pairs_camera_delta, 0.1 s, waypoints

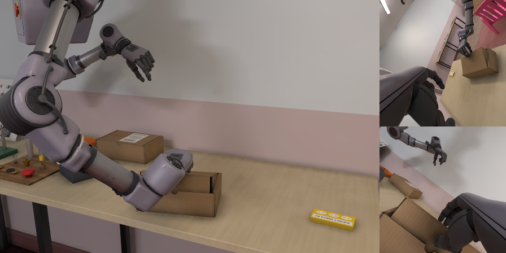R -42 141 1050, 9 61 79, 10 -79 60, 28, tips 15 26 124, 23 70 125, 5 69 125, -11 40 63, -27 38 57. L -158 -176 1367, 49 82 29, -51 1 86, 41, tips 15 -8 118, 24 -84 120, 5 -44 74, -11 -40 66, -27 -38 59. Base. Camera 533, -1 -96 -27

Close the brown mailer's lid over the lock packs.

R: position x=-1 y=+6 z=-2 rotation rx=-16.3 ry=-0.5 rz=+2.2 grip=+5 thumb thumb_x=+0 thumb_y=-3 thumb_z=+0 index index_x=+0 index_y=+2 index_z=+0 middle middle_x=+0 middle_y=+2 middle_z=+0 ring ring_x=+0 ring_y=+0 ring_z=+0 little little_x=+0 little_y=+0 little_z=+0 | L: position x=+0 y=+0 z=+0 rotation rx=+0.0 ry=-0.3 rz=+0.5 grip=-1 thumb thumb_x=+0 thumb_y=+0 thumb_z=+0 index index_x=+0 index_y=+0 index_z=+0 middle middle_x=+0 middle_y=+0 middle_z=+1 ring ring_x=+0 ring_y=+0 ring_z=+0 little little_x=+0 little_y=+1 little_z=+1 | base forward=+0 left=+0 turn_left=+0.0
